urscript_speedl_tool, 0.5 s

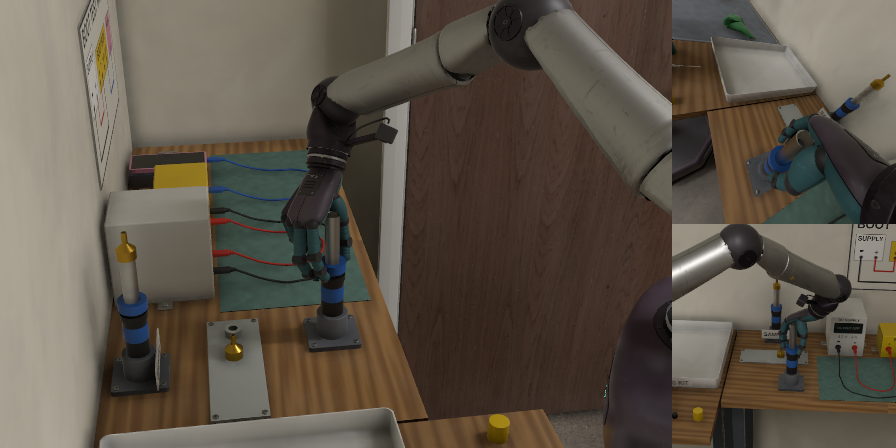R -1 647 1071, 24 97 -9, -60 8 -80, 46, tips 15 17 125, 24 77 125, 7 77 126, -10 40 66, -21 39 60. Camera 779, 0 48 88, 100 -1 0

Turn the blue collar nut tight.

speedl(in_tool([0.000, 0.001, -0.001, 0.05, -0.01, -0.22]), a=5)
rq_move(165)
set_thumb([0.000, -0.002, -0.001])
set_index([0.000, -0.015, 0.000])
set_middle([0.000, -0.016, 0.000])
set_ring([0.000, 0.000, 0.000])
set_little([0.000, 0.000, 0.000])
